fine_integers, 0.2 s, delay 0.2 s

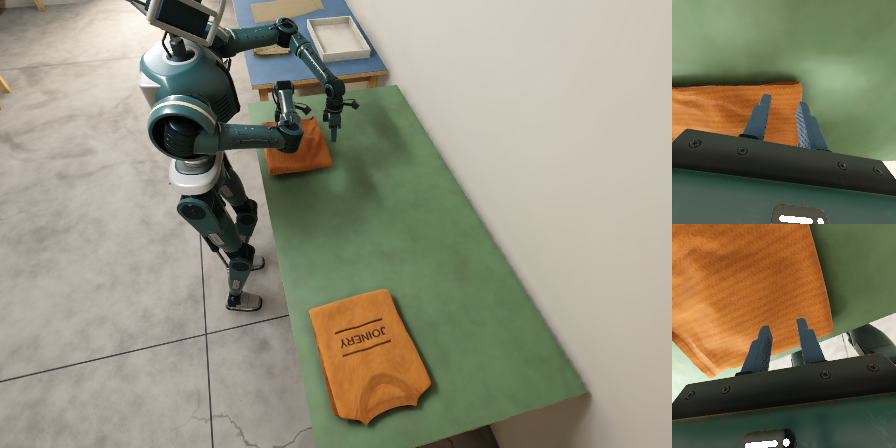R 303 167 929, 1 -6 -100, 0 -100 6, 32. L 489 164 930, 0 -7 -100, -2 -100 7, 33. Base. Camera 388 -1053 1943, 6 60 -80, 100 -6 3
30315,16676,92881,30780,-48,90,3239,48884,16417,92985,30675,-329,-47,3307,0,0,0

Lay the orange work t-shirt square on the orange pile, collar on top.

29498,15042,91686,31280,585,6,4139,47878,15307,91796,31171,319,-60,4107,4,-5,1
